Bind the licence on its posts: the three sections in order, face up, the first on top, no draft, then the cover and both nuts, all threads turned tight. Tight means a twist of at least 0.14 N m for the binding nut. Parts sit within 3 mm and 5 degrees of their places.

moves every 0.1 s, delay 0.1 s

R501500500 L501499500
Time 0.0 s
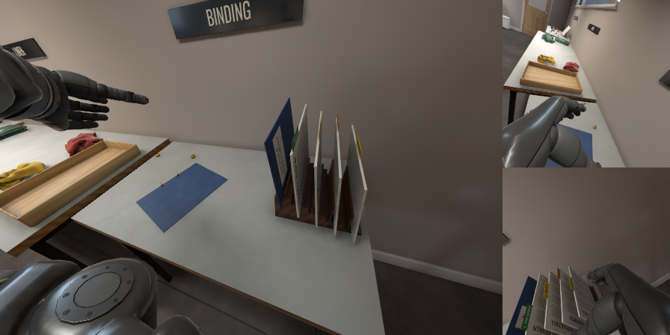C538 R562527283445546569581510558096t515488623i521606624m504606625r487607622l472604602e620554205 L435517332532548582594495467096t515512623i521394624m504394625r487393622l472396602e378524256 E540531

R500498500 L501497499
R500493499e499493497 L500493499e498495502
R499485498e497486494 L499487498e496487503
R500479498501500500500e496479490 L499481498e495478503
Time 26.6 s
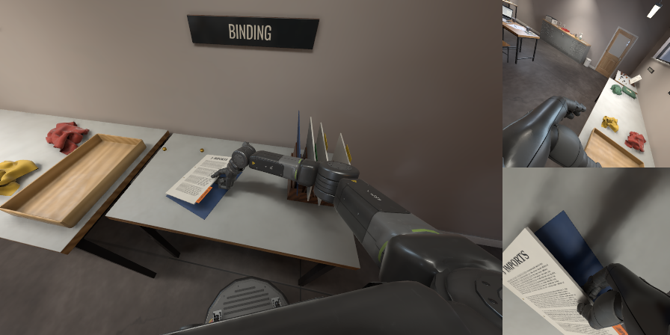C548 R459647367409536517534593486000t516539623i524553625m507552625r490540562l480538554e556589319 L374516271458547577586494550096t515512623i521394624m504394625r487393622l472396602e389515178 E490548

R502504499500500495500t504533482i495483492m498484491
R504510497501500489500t501516494i498492497m499492496l499500500
R505517496501500482500t500499500i499500500m501500500l500500499
R505520495501499478500i498501499m500500499l501500500
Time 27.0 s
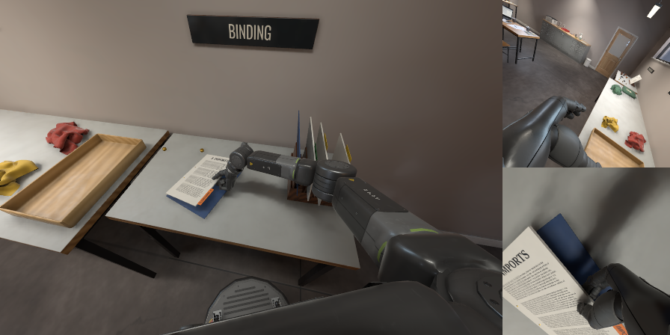C548 R460652366414548518546588486000t516539624i525555625m507554626r490540562l479538554e553588319 L374516271458548577586494550096t515512623i521394624m504394625r487393622l472396602e389515178 E490548

R504520496499499476500t500498500i499501499m500501499l501500500
R504518496497500479500t500498500i500501499m499501499
R510511494497501485500t500497500i500503500m500502499
R516502491498500491500t499492500i500508500m500510499r500500502l500500502
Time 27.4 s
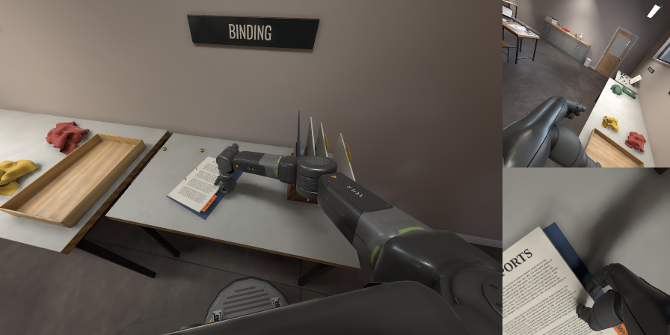C548 R463660364430570516568572485007t516535624i525558625m507556625r490540562l479538554e541585319 L374516271458548577586494550096t515512623i521394624m504394625r487393622l472396602e390514178 E490548

R515484492499500493500t499492500i500509500m499511499
R509467495498501494500t499495500i499508500m499510499r500500502l500501504
R504454498497504496500t499499500m499502500r500500502
R505450499495508499500i499499500m500498501
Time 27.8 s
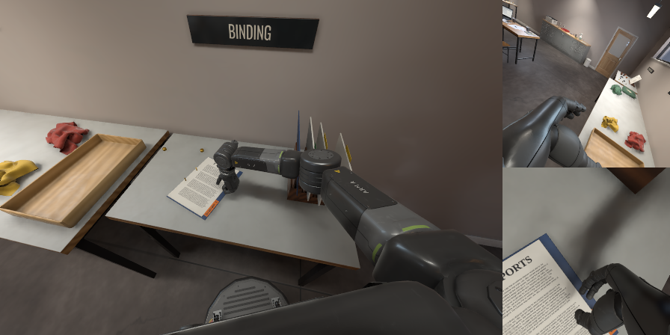C548 R467650362436575515573566482024t515528624i524568625m506568624r490540565l479539558e544579322 L375516271458547577586494550096t515512623i521394624m504394625r487393622l472396602e389514178 E490548

R509446501493513502500i500497500l500500501
R514444503491516504500l500500501
R519443505491518506500
R524443505490520506500
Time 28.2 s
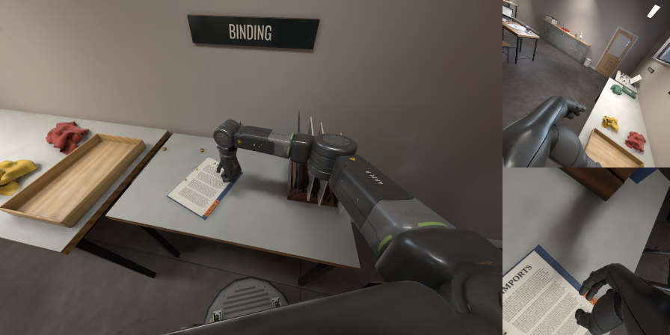C548 R472628363436574520564566461021t515529624i524565625m506565625r490540566l479539559e552570326 L375516271458547578586494550096t515512623i521394624m504394625r487393622l472396602e390514178 E490548

R528447506489521506500
R532449506489523506500
R536452506489524506500
R539454506488524506500
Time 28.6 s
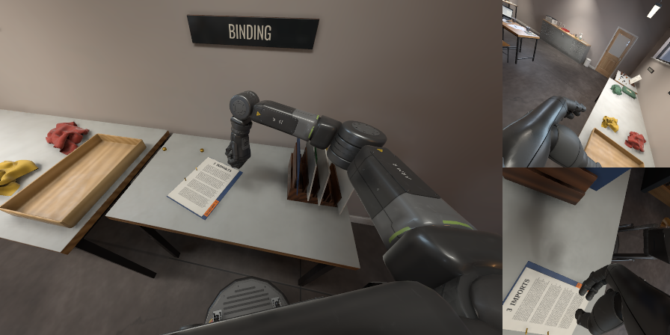C548 R484608365438573529543563435021t515529624i524565625m506565625r490540566l479539559e565563326 L374516271458548577586494550096t515512623i521394624m504394625r487393622l472396602e389515178 E490548

R542457506487525506500
R545460506487526506500
R548464506487526506500
R551467506487527506500
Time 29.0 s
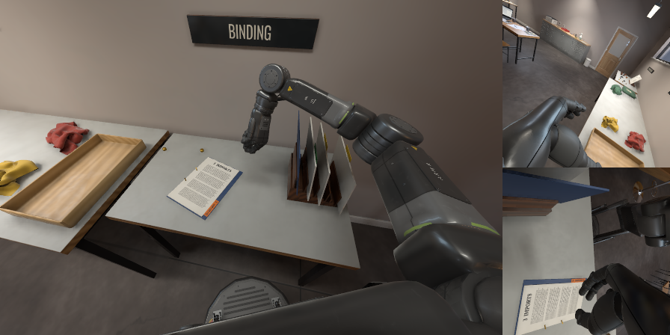C548 R503590368445574538507550414021t515529624i524565625m506565625r490540566l479539559e579559324 L374516271458547577586494550096t515512623i521394624m504394625r487393622l472396602e389515178 E490548

R553471505487527506500
R555474505487528506500
R556478504487528506500
R558481504487529505500
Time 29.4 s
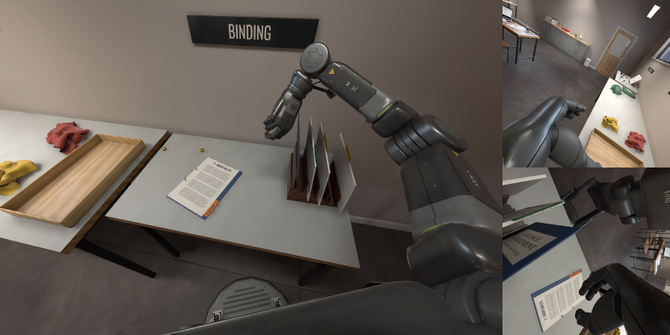C548 R522581370453577544474535410021t515529624i524565625m506565625r490540566l479539559e594557317 L374516271458547578586494550096t515512623i521394624m504394625r487393622l472396602e389515178 E490548

R557486503487529505500
R558489504487529505500
R558493503487529506500
R558496503487529506500
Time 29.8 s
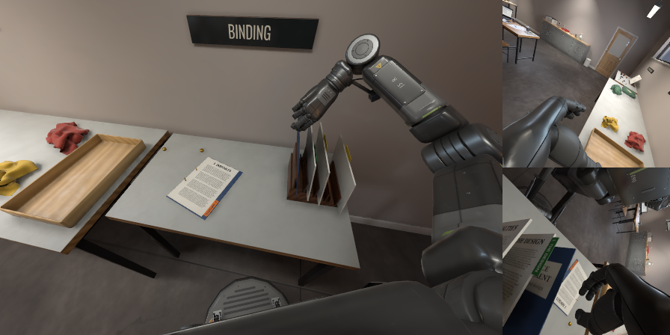C548 R545577371465582546439517423021t515529624i524565625m506565625r490540566l479539559e607556308 L374516271458547578586494550096t515512623i521394624m504394625r487393622l472396602e389515178 E490548

R557501502487529506500
R556504502487529505500
R556509502487529505500
R554514502488529505500e522498471
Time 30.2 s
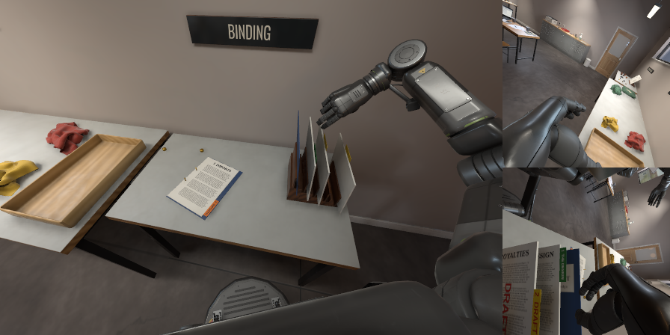C548 R568579372476588542413500451021t515529624i524565625m506565625r490540566l479539559e618557297 L374516271458547578586494550096t515512623i521394624m504394625r487393622l472396602e389515178 E490548

R552521501488529505500
R549526501488529505500
R541533500489527505500
R533536501490525504500
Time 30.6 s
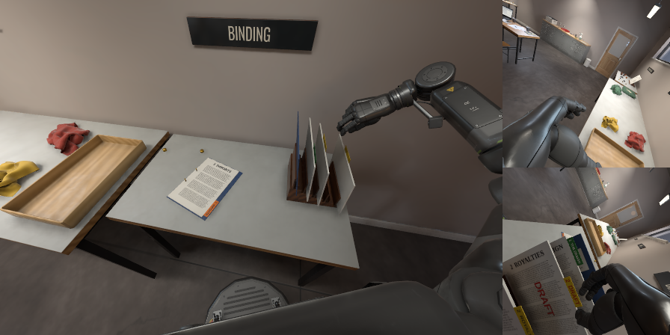C548 R587590372485592535401488489021t515529624i524565625m506564625r490540566l479539559e624558287 L374517271458547578586494550096t515512623i521394624m504394625r487393622l472396602e388515178 E490548

R520533500493518503500
R509524501495511502500
R503513501498506501500
hold
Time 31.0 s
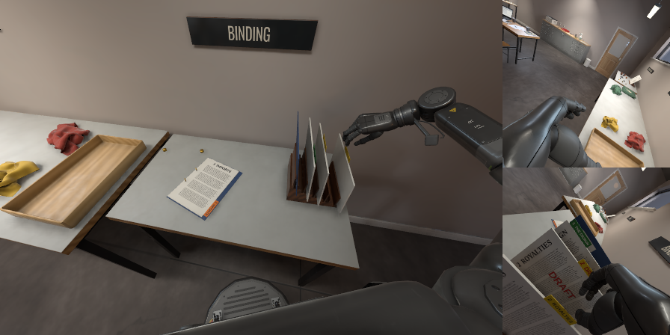C548 R593600371488595530402484509021t515529624i524565625m506564625r490540566l479539559e626559283 L374517271458547578586494550096t515512623i521394624m504394625r487393622l472396602e388515178 E490548

hold
hold
R499500501
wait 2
R497500501
hold
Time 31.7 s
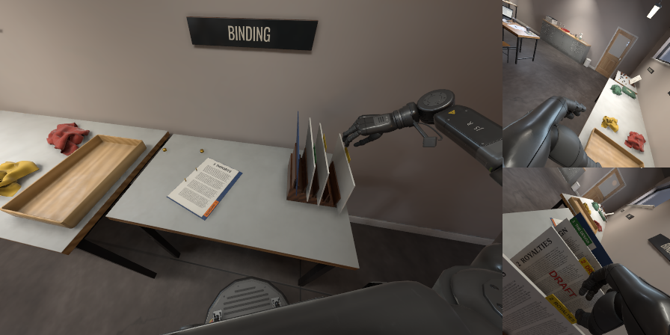C548 R593600371488594531402484509021t515529624i524565625m506564625r490540566l479539559e627559282 L374517271458547577586494550096t515512623i521394624m504394625r487393622l472396602e388515178 E490548

hold
R499500501
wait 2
R500509501
R501518501
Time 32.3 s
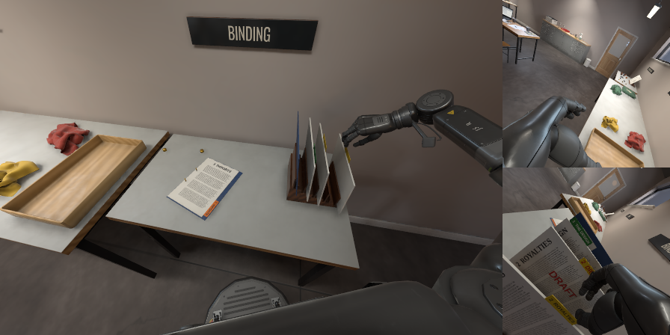C548 R593601372488594531402484509021t515529624i524565625m506564625r490540566l479539559e627560282 L374517271458547578586494550096t515512623i521394624m504394625r487393622l472396602e388515178 E490548

R502525501
R502526501
R502524501
R502522500
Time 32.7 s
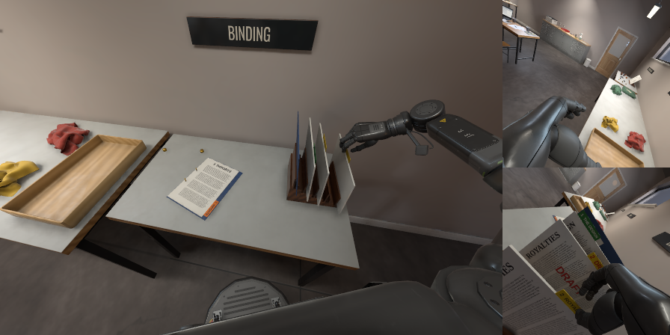C548 R594610371488594530402484509021t515529624i524565625m506564625r490540566l479539559e626562283 L374517271458547578586494550096t515512623i521394624m504394625r487393622l472396602e388515178 E490548

R502518500500499499500
R501516500
R500510501
hold
